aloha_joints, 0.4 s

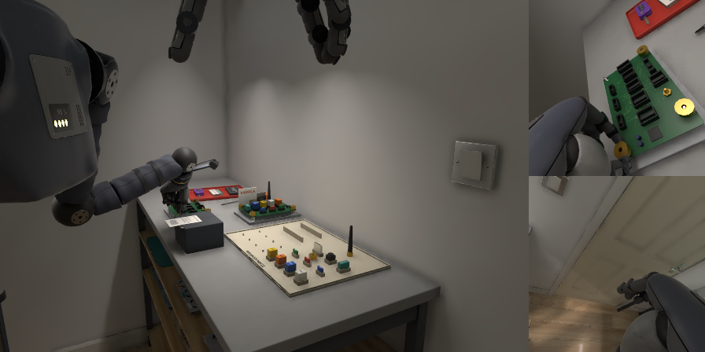R joints 118 73 -77 131 91 -95 58, 401 -270 453, 0 0 -100, 100 0 0, 96, tips 15 -12 123, 21 106 124, 4 106 125, -13 107 122, -28 104 102. L joints -20 11 44 118 -16 -103 75, 186 565 43, 0 0 -100, 48 -88 0, 7, tips 15 -30 124, 15 -61 125, 7 -44 64, -10 -41 57, -21 -40 52. Torso joints 819. Base. Camera 390 -574 414, 6 97 -21, 100 -6 0
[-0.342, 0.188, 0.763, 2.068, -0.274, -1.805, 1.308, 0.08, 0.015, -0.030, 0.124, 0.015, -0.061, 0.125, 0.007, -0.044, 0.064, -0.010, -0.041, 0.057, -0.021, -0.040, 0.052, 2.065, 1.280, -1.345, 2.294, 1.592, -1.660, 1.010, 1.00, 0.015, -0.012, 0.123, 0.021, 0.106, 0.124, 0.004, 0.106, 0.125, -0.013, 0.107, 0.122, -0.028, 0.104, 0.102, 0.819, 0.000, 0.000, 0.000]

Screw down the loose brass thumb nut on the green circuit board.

[-0.724, 0.267, 0.790, 2.157, 0.164, -1.293, 0.914, 0.00, 0.015, -0.042, 0.121, 0.017, -0.052, 0.122, 0.007, -0.045, 0.062, -0.010, -0.043, 0.056, -0.022, -0.042, 0.051, 2.064, 1.280, -1.345, 2.294, 1.592, -1.660, 1.010, 1.00, 0.015, -0.012, 0.123, 0.021, 0.106, 0.124, 0.004, 0.106, 0.125, -0.013, 0.107, 0.122, -0.028, 0.104, 0.102, 0.819, 0.000, 0.000, 0.000]
